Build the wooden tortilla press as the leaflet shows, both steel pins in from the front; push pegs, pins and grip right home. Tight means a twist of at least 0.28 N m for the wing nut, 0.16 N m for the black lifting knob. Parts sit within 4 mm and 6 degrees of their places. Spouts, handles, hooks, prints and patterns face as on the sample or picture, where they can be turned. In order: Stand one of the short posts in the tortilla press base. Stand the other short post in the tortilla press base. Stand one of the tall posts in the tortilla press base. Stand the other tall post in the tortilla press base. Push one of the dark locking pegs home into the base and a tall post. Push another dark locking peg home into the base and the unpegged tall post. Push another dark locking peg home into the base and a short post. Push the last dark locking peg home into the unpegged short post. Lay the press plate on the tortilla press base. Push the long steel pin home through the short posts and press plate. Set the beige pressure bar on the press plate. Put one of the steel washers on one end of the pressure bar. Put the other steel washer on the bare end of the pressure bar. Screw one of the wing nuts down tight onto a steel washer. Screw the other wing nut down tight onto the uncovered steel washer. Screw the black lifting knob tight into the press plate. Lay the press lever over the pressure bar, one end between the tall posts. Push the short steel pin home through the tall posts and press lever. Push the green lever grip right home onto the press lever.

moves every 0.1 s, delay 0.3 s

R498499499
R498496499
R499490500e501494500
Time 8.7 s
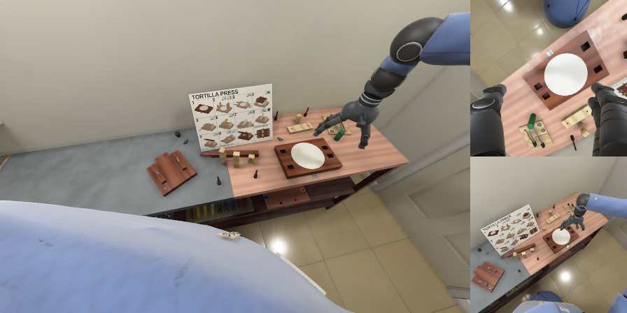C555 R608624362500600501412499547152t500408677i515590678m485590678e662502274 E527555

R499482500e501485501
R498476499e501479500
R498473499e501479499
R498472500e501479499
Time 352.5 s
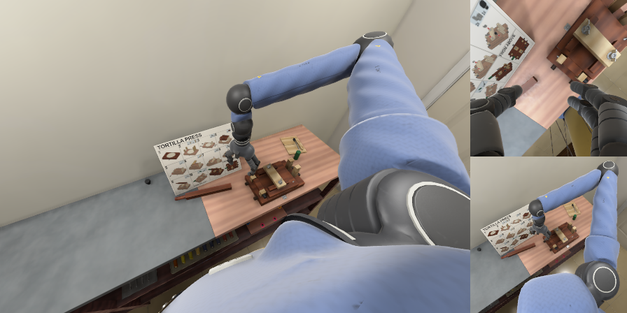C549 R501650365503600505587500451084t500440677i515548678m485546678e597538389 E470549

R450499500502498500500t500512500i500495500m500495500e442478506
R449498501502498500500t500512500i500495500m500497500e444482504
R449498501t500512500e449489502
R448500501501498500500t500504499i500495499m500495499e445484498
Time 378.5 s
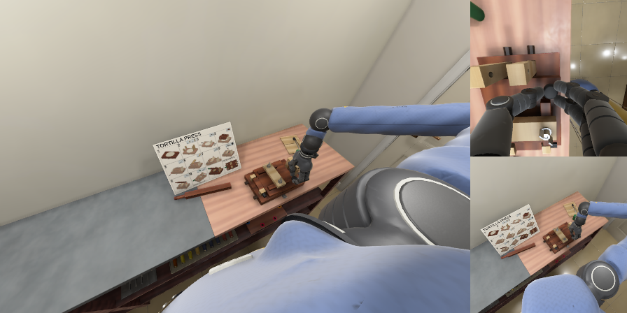C549 R578678369500600500533500406018t500480676i515519678m485521678e667554323 E470549

R499499497500453500500
R499499497500454500500
R499499498500455501500
R500499498500454501500i500499500m500498500e502503494
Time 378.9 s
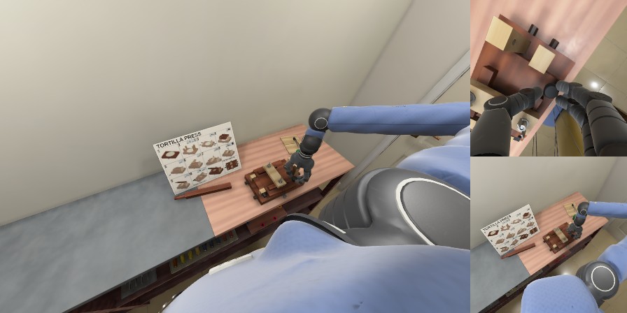C549 R577677368500600500584500446024t500477676i515523678m485524678e667554324 E470549

R500498498500461500500t500504501i500495500m500490500
R499498498500474500500m500494500
R499498498500497500500t500505500i500495500m500499500
R499499499500523500500t500502499i500499499m500496498
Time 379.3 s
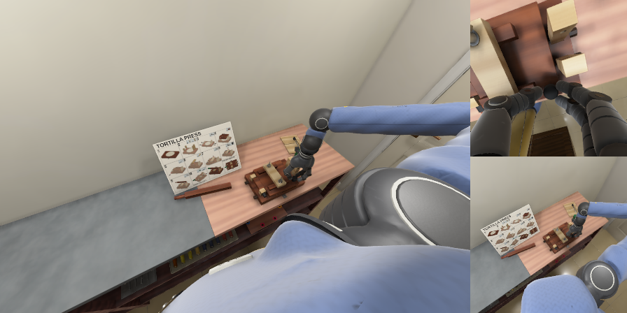C549 R577677368500600500599500512023t500478676i515522678m485523678e667553324 E470549

R499499500500539500500t500505498i500497499m500493498
R499499500500545500500t500507497i500494498m500490497
R499498500500546500500t500509497i500493498m500489497
R499498499500547499500t500508497e501503496
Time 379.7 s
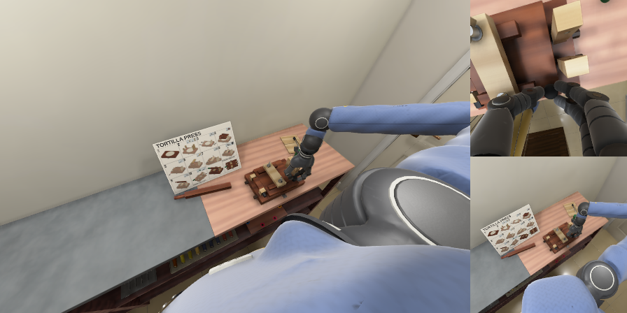C549 R577677368500600500600500503017t500481677i515520678m485521679e667553324 E470549

R499498499501547499500
R499499499501553499500
R499498499500549500500t500506497i500495498m500493497
R499498499500534500500t500502499i500498499m500498499
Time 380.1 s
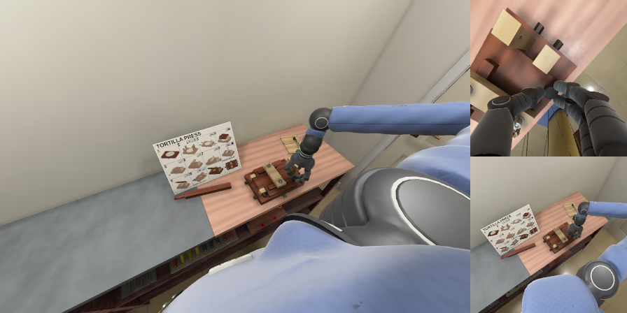C549 R577677369500600500581500441015t500482677i515519678m485520679e667554324 E470549

R499498499500520500500t500499500i500501500m500501500
R498498499500509500500t500498500i500502500m500502500
Rt500497500i500504500m500503500
Rt500496500i500504500m500504500
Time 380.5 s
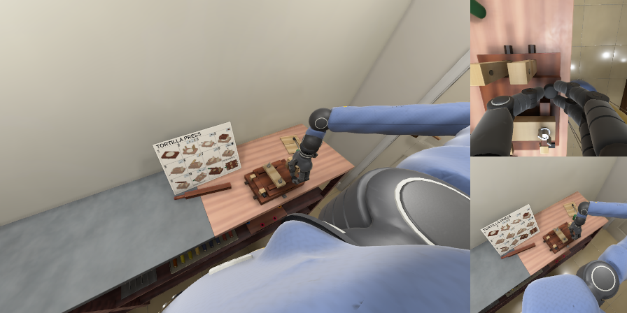C549 R578678369500600500530500405017t500481676i515519678m485520679e667554324 E470549

Rt500496500i500504500m500503500
R499498498501497500500m500501500
R500499498501482501500i500501500m500499499
R500499498500466501500i500499500e502502494
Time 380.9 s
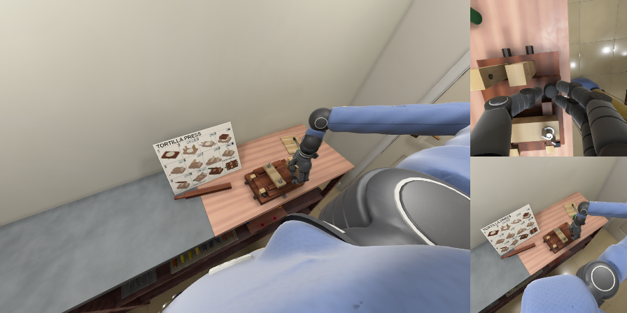C549 R578677369500600500526500403024t500477677i515524678m485524679e667554324 E470549

R500499497500457500500
R498499498501453500500
R498499497500453500500i500499500
R499498498500454500500e502501496
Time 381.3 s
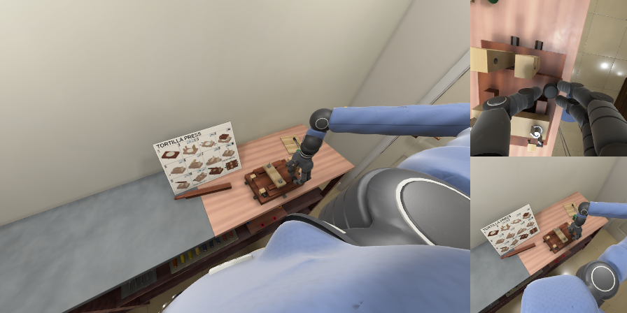C549 R578677369500600500558500419026t500475677i515525678m485523678e667554323 E470549

R500498497500454500500
R499498497500454500500
R500499497500461500500t500505500i500494500m500492500
R499499499501473500500m500490500
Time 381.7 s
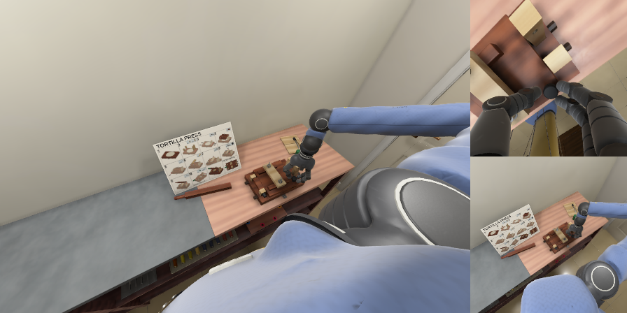C549 R577678368500600500597500477026t500475677i515524678m485523678e667554323 E470549

R499499498500494500500t500505500i500494500m500495500
R499498499500521500500t500505500i500499500m500501500e501504496
R499499500500538500500t500502499i500497499m500496499
R499499500500544500500t500505498i500495498m500493498
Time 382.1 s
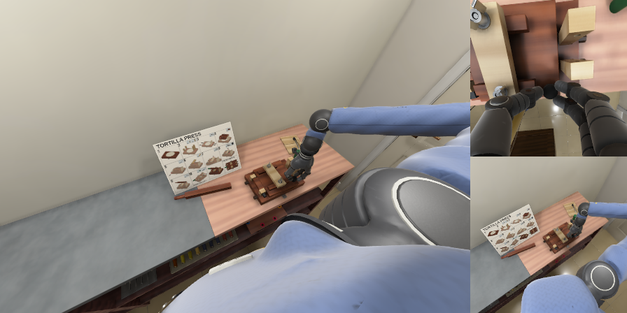C549 R577678368500600501597500526018t500479677i515520679m485519679e667554324 E470549

R499499500500546500500t500508497i500492497m500489497
R499498500500547500500t500508497
R499498500500548500500m500491497
R500498499501547500500e502503494
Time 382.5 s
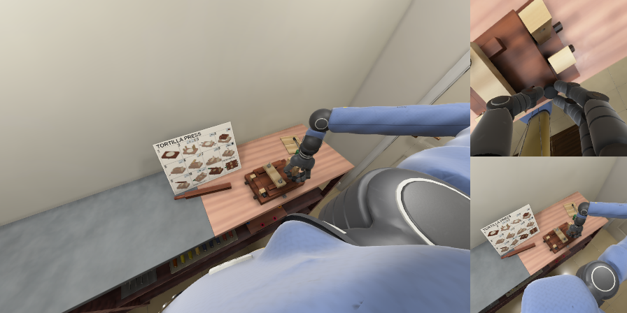C549 R577678368500600500595500470016t500480677i515519679m485519679e667554324 E470549

R500498499501545500500t500506498i500494498m500493498
R499498499500534500500t500502499i500498499m500498499
R499498499500519500500t500499500i500501500m500501500
R498498499500494500500t500498500i500503500m500502500
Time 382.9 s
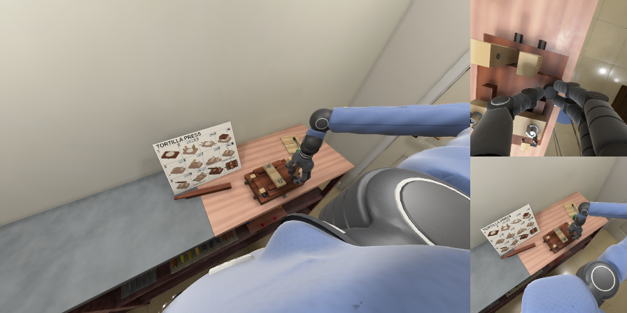C549 R578677369500600501551501414015t500481676i515519678m485518679e667554323 E470549

R498498498500470500500t500497500i500503500m500503500
R498499498500457500500t500496500i500504500m500504500
R499499498500453500500t500497500m500504500e502502496
R499498498501453500500
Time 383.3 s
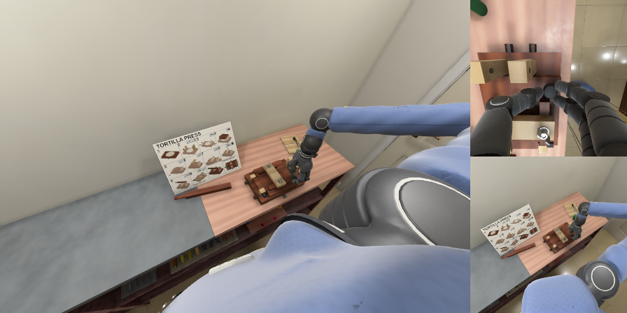C549 R577677369500600500542500409020t500479677i515522679m485520679e667554323 E470549

R499498497500454500500
R500499497500455500500i500499500
R499499498500454500500m500500499
R499499497500459500500t500505500i500494499m500493499
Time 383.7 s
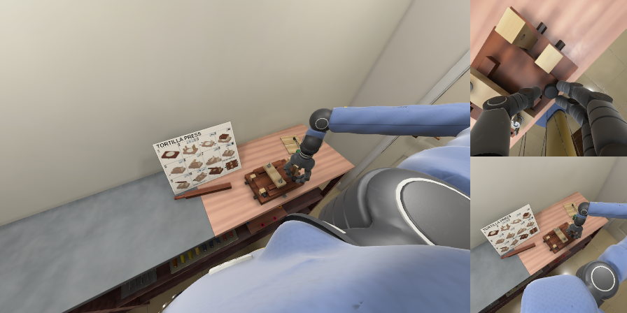C549 R577677368500600501591500459027t500475677i515524679m485524679e667554323 E470549

R499498498500472500500i500494500m500494500e503503494
R500498498500492500500t500505500i500494500m500495500
R499498499500517500500t500505500i500500499m500501500
R499499500500536500500t500501500i500498499m500498499
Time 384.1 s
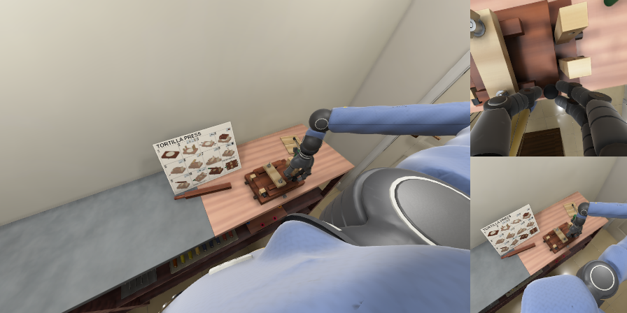C549 R577678368500600500598500521021t500478677i515521678m485522678e667553324 E470549

R499499500500544500500t500503498i500495498m500495498
R500498500500546500500t500506497i500492498m500491498
R500498499500547500500t500508496i500491497m500490497
R499498499501547500500t500508497i500492498e501502496
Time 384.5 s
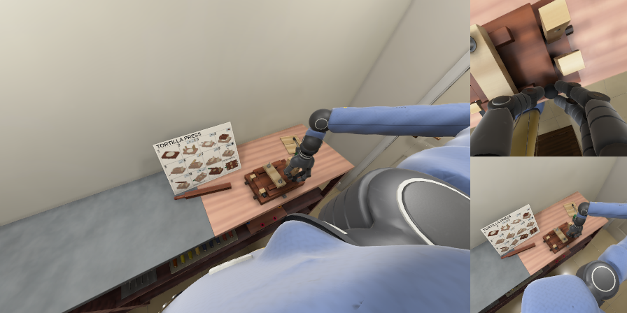C549 R577678368500600500599500489018t500481677i515520678m485521679e667554324 E470549

R499498499500546500500m500492497
R499498499500546500500t500507498i500494498m500494498
R499498499500535500500t500503499i500497499m500497499
R499498499500520500500t500499500i500501500m500501500
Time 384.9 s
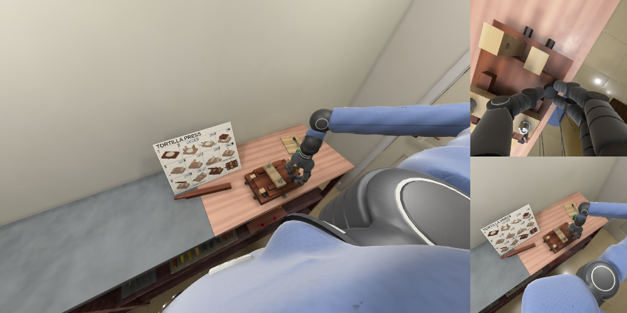C549 R577678369500600501567501426015t500481676i515519678m485519678e667554323 E470549

R498498498500496500500t500498500i500502500m500502500
R498498498500472500500t500497500i500503500m500503500e500504497
R498499498500458500500t500497500i500503500m500503500
R498499498501453500500m500503500
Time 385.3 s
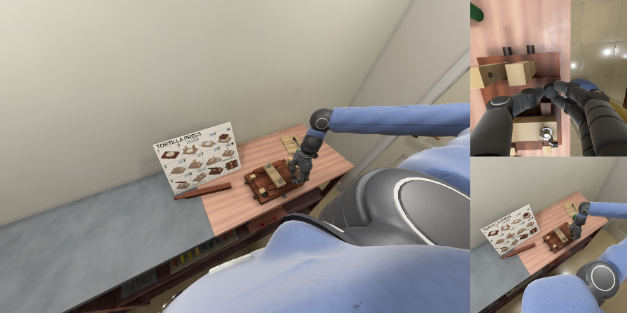C549 R578678369500600500531500405018t500480676i515520678m485520678e667554323 E470549

R499499497500453500500i500501499
R499498498500453500500
R499498498500454500500
R499498497500455500500t500499500e503502495
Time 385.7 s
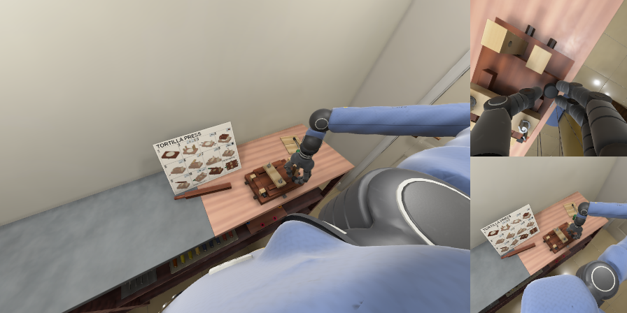C549 R577678368500600501581500442024t500477676i515523679m485523678e667554324 E470549

R500499497500459500500t500505500i500494500m500494500
R500499498500470500500t500505500i500490500
R500499498500489500500t500505500m500494500
R499498499501516500500t500501500i500499500m500499500
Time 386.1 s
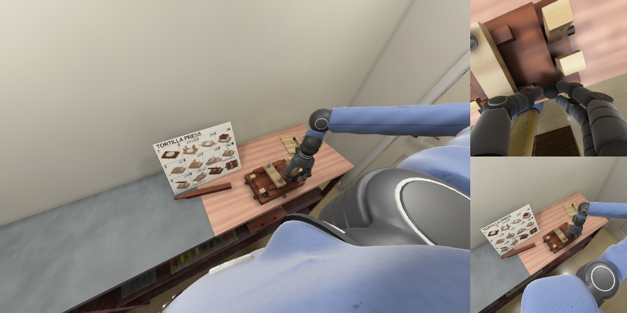C549 R577677368500600500600500508025t500476676i515524678m485524678e667554324 E470549

R498498500500535500500t500503499i500498499m500497499
R499499500500543500500t500507497i500496498m500494498
R499499500500546500500t500509497i500493497m500491497
R499498499500547500500t500508497e502503495
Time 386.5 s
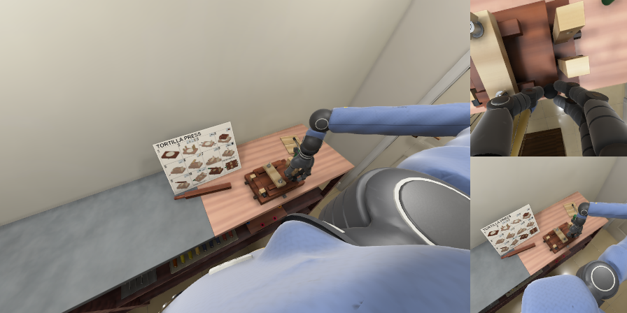C549 R577677368500600501600500507018t500480677i515519679m485520679e667554324 E470549

R500498499500547500500t500508497i500493498m500491497
R500498499500547500500
R500498499500546500500t500507498i500494498m500492498
R499498499500537500500t500503499i500497499m500497499
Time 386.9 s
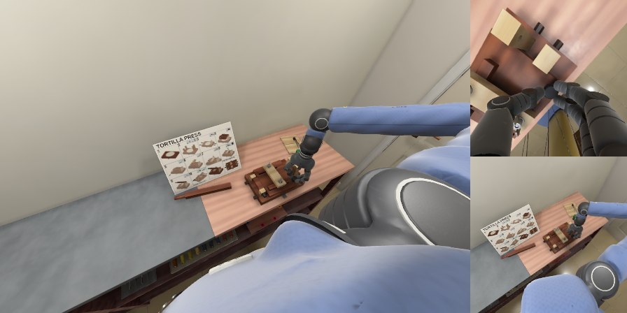C549 R577678368500600500581500441015t500482676i515519678m485520679e667554324 E470549

R499498498500524500500t500499500i500501500m500501500
R498498498500512500500t500498500i500502500m500502500
R498499498t500497500i500503500m500503500
Rt500497500i500504500m500504500
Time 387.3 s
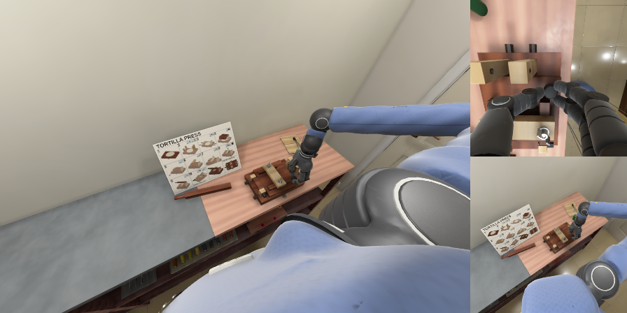C549 R578678369500600500532500405016t500481676i515519678m485520679e667554323 E470549

hold
Ri500503500
R500498498500487500500i500501500
R500499498500469500500t500499500e501503496
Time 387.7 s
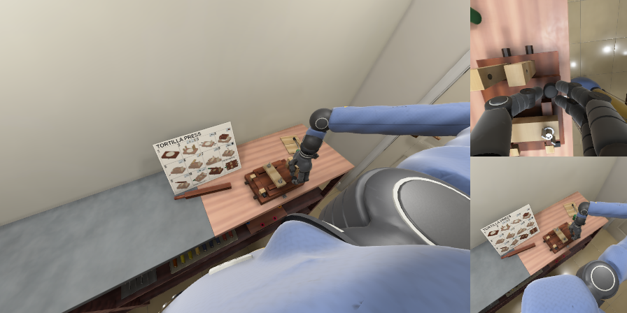C549 R578678369500600500526500403023t500478677i515523678m485524679e667554324 E470549

R499499498501458500500t500498500i500499500m500499500
R498498499501454500500m500499499
R499498498500453500500
R499499497500454500500
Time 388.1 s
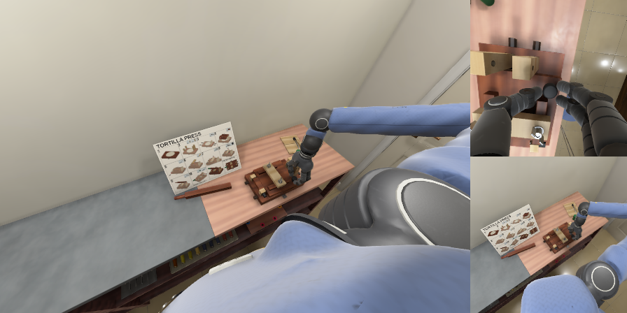C549 R578678369500600500554500416026t500477677i515524678m485525679e667554323 E470549

R499499498500454500500e501502497
R499499497500454500500
R499498498500458500500t500505500i500494500m500494500
R500498498500469500500m500490500
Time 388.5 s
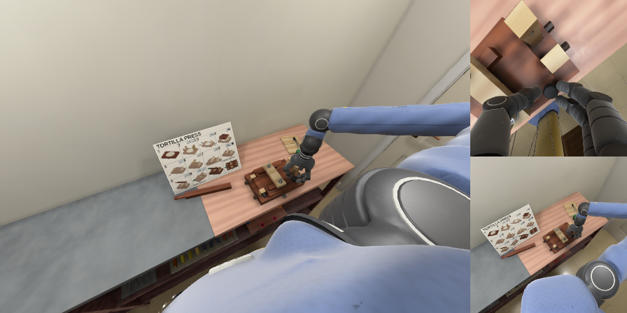C549 R577678368500600500596500472026t500475677i515524678m485524678e667554324 E470549

Rt500505500i500494500m500495500
R499499499500513500500t500505500i500498500m500501500
R499499499500535500500t500503499i500497499m500497499
R499499500501544500500t500505498i500495498m500493498
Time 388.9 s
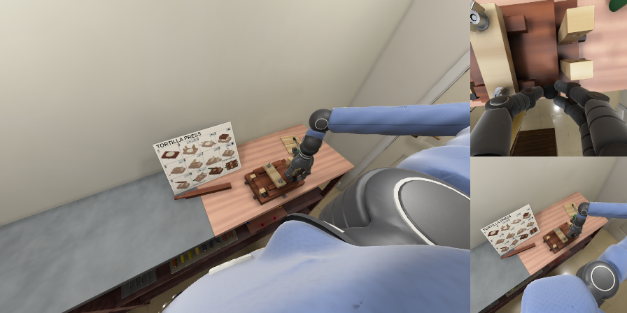C549 R577678368500600500597500526018t500479677i515520679m485520679e667554324 E470549

R499499500501545500500t500508497i500492497m500490497e501503496
R500498500500546500500t500508497
R500498500500547500500
R499499499500548500500t500507497
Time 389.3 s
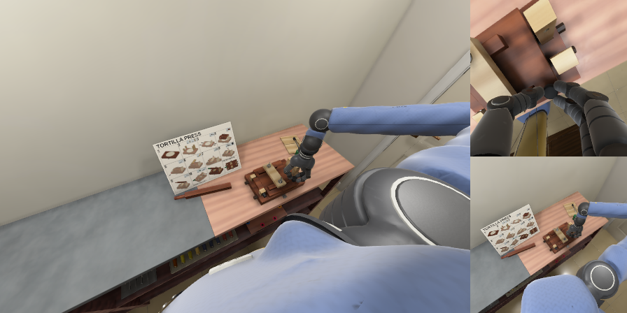C549 R577678368500600501597500475016t500481677i515519679m485520679e667553324 E470549

R499498499500547500500m500492497
R499498499500538500500t500503499i500497499m500496499e501502496
R499498499500524500500t500499500i500501500m500501500
R498498499500501500500t500498500i500502500m500502500
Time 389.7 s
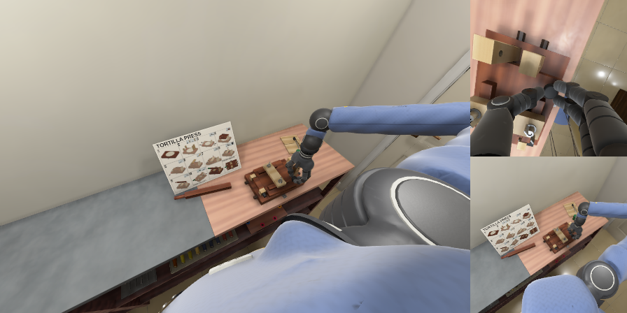C549 R578677369500600500556500417015t500481676i515518678m485519678e667553324 E470549

R498498498500476500500t500497500i500503500m500503500
R498498498500460500500t500496500i500503500m500504500
R498499498500454500500i500503500
R499499498500453500500e502502496
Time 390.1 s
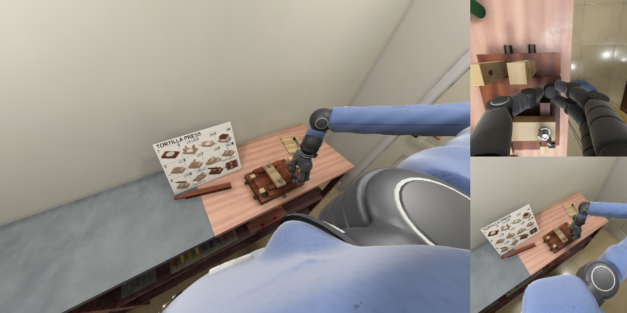C549 R578678369500600500538500408019t500479677i515521679m485521679e667554324 E470549

R499498498500453500500
R499498497500454500500
R500499496500454500500i500500499
R499499498500457501500t500505500i500493499m500494499
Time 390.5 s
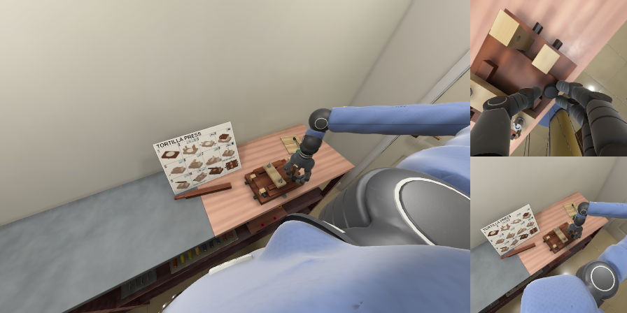C549 R577678369500600500589500454026t500476677i515524679m485524679e667554324 E470549

R499499498500468500500i500494500
R500498498501484500500t500505500i500495500m500494500
R499498499500510500500t500505500i500500499m500500499e503502495
R499498500500533500500t500501499i500498499m500499499
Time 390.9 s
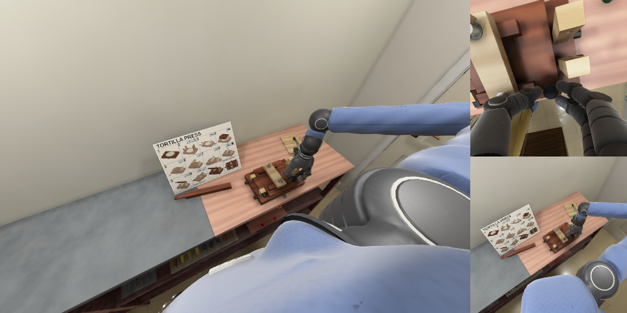C549 R577678368500600500598500518021t500478677i515521678m485522678e667553324 E470549

R499499500500543500500t500504498i500495498m500496498
R500499500500545500500t500507497i500492498m500492498
R500498500500546500500t500508497i500492498m500491498
R500498499501548500500e501503495
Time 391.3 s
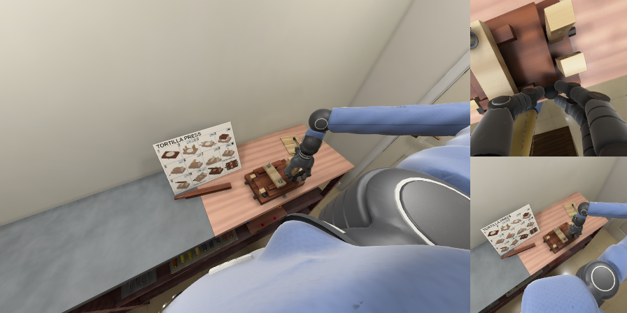C549 R577678368500600500600500494018t500481677i515520678m485522678e667554324 E470549

R499498499501547499500
R499498499500546500500
R499498499500539500500t500504499i500497499m500496499
R499498499500526500500t500499500i500499500m500500499
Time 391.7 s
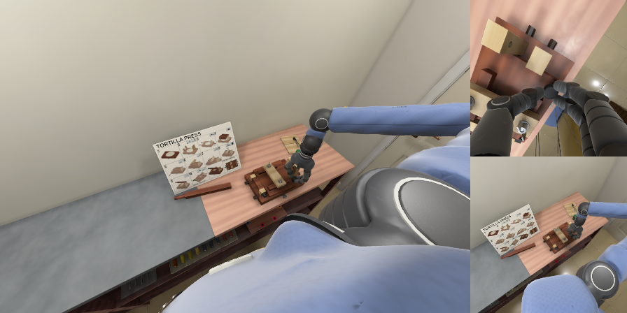C549 R578678369500600501571500430015t500481676i515518678m485520678e667554324 E470549

R498498499500504500500t500498500i500502500m500502500
R498498498500478500500t500497500i500503500m500503500
R498498498500461500500t500497500i500504500m500504500e501503496
R498499498500454500500t500497500m500503500
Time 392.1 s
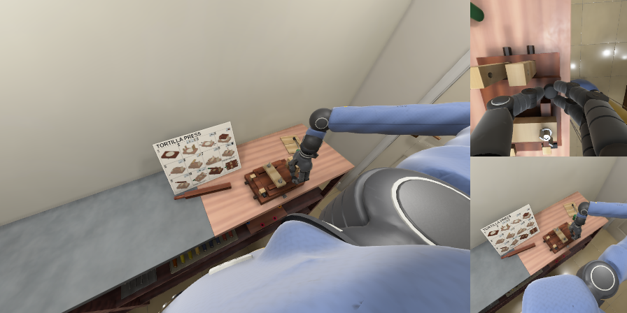C549 R578678369500600500530500405017t500480677i515519678m485521678e667553324 E470549

R498499498500453500500m500501500
R499499497500453500500
R499498498500454501500t500499500m500499500
R500498497500454500500
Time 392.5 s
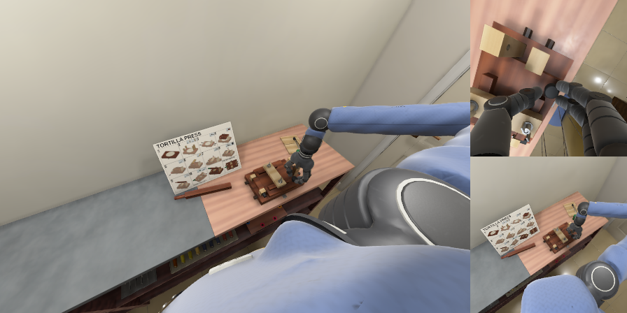C549 R577677369500600500572500430024t500477677i515523679m485524678e667554324 E470549

R500498497500456500500t500504500i500495500m500496500e501501496
R499499498500467500500t500505500i500494500m500490500
R499499499500482500500t500505500i500494500m500495500
R499499499500508500500t500505500i500499499m500501499
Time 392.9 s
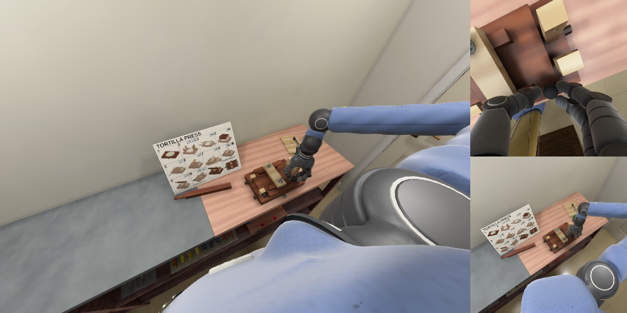C549 R577678368500600500600500504025t500476677i515523679m485524678e667553324 E470549

R499499499500532500500t500502499i500497499m500497499
R499499500501542500500t500504498i500495498m500493498e502503495
R499498500501545500500t500507496i500492497m500490497
R499498500500547500500t500508497i500492497m500490497
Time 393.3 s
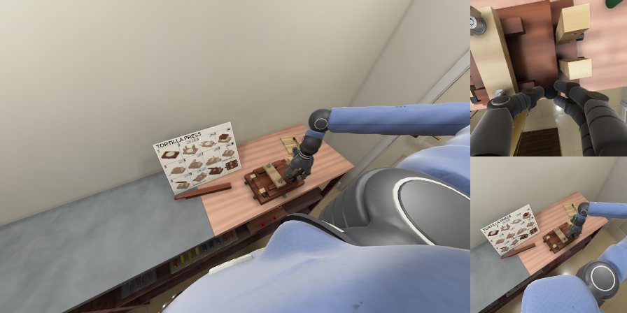C549 R577678368500600500599500512017t500481677i515520679m485521678e667554324 E470549

R500498500500547500500
R499498499500547500500
R499498499501547500500
R499498499501540500500t500504499i500496499m500495499e501503495
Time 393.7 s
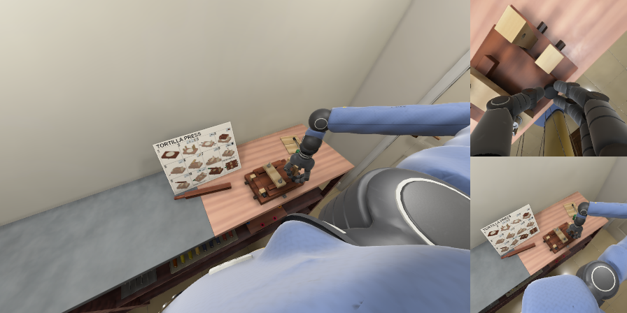C549 R577678369500600500588500453015t500482676i515519678m485520678e667554324 E470549

R499498499500527500500t500501500i500499500m500499500
R499498499500515500500t500499500i500501500m500502500
R498498499500506500500t500497500i500503500m500503500
Rt500496500i500504500m500504500
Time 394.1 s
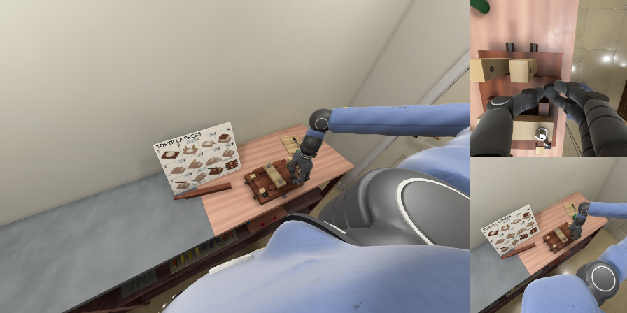C549 R578678369500600501535500406016t500481676i515519678m485520678e667554324 E470549

hold
Rm500501500
R500499498500492500500i500501499
R500499498500475500500i500500499
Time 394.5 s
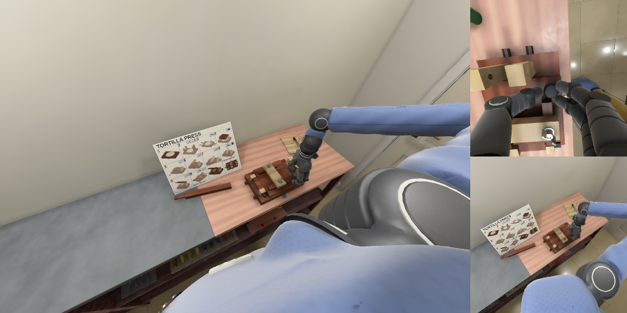C549 R578678369500600500526500403023t500478676i515523679m485523679e667554324 E470549

R499499498500461500500
R499499497500455500500t500499500
R499499497500453500500
R499499497500454500500t500499500e501503496
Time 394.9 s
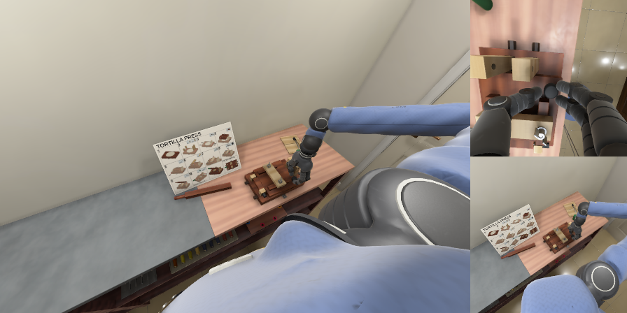C549 R578678369500600500549500413025t500477676i515523678m485524679e667554324 E470549

R499499498500454501500t500499500
R499498498500455501500
R500499497500455500500t500503500i500498500m500495499
R499499497500465500500t500506500i500490500m500494499
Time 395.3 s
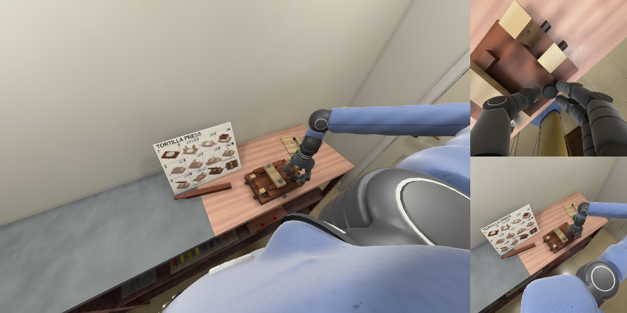C549 R577678368500600500594500467026t500476676i515523678m485524679e667554324 E470549

R499499498500480500500t500504500m500494499
R500499499500505500500t500505500i500500501m500500499
R499499500500529500500t500501499i500499499m500499499
R499499500500542500500t500505498i500497498m500496499e501503496
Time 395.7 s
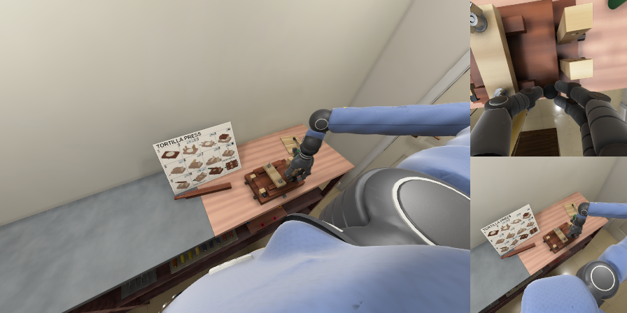C549 R577678368500600500598500521020t500478676i515521678m485521678e667554324 E470549

R500499500500545500500t500507497i500493497m500493498
R500498500500547499500t500508497i500493498m500493498
R500498499500547499500
R499498499501547500500
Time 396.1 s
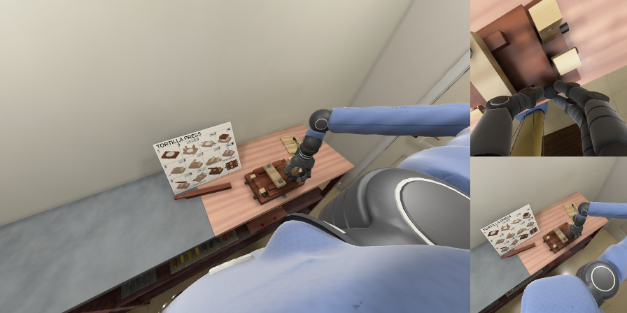C549 R577678368500600500599500489017t500480676i515519678m485521678e667554324 E470549

R500498499501547500500e501502495
R500498499500541500500t500504499i500496499m500496499
R499498499500529500500t500501500i500499500m500499500
R499498499500509500500t500499500i500501500m500501500
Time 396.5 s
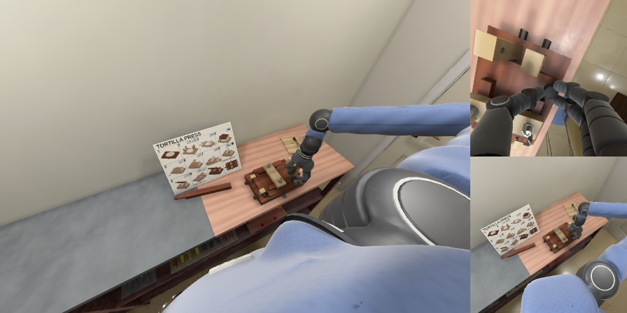C549 R578678369500600500560500420016t500481676i515518678m485519678e667554324 E470549

R498498499500483500500t500497500i500503500m500503500
R498499498500464500500t500497500i500503500m500503500
R498499498500455500500e501501498
R499499498500453500500i500500499m500501500
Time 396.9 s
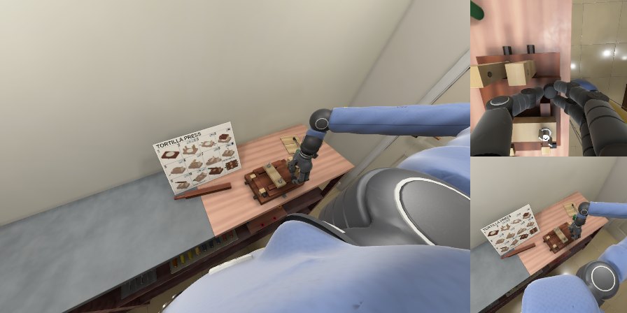C549 R578678369500600500535500406018t500479676i515520678m485521678e667554323 E470549

R499498498500453500500
R499498497500454500500i500501500
R499499497500454500500t500499500e503502495
R499499498500455501500t500502500i500498500m500498500
